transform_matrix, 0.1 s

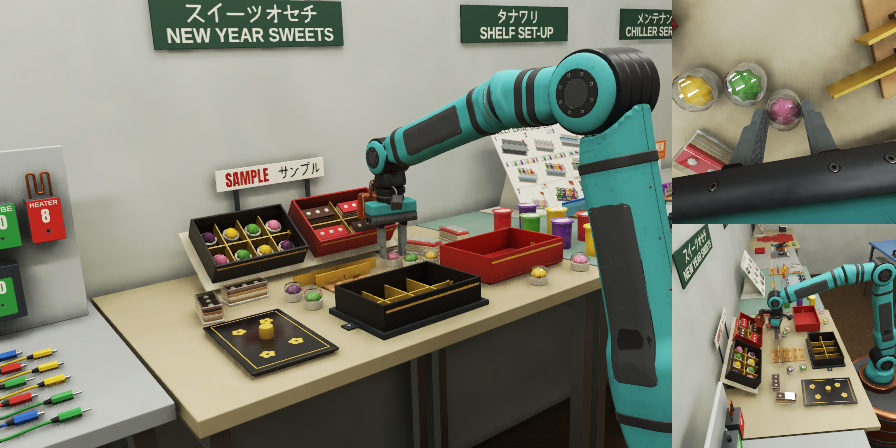R 687 224 873, 0 0 -100, -11 99 0, 36. Camera -618 602 1246, 96 -18 -22, -20 -98 -7
matrix: -0.994 -0.112 0.002 0.687 -0.112 0.994 0.004 0.224 -0.002 0.003 -1.000 0.873; gripper: 0.036

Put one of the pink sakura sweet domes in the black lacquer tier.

matrix: -0.994 -0.112 0.002 0.687 -0.112 0.994 0.004 0.224 -0.002 0.003 -1.000 0.882; gripper: 0.034
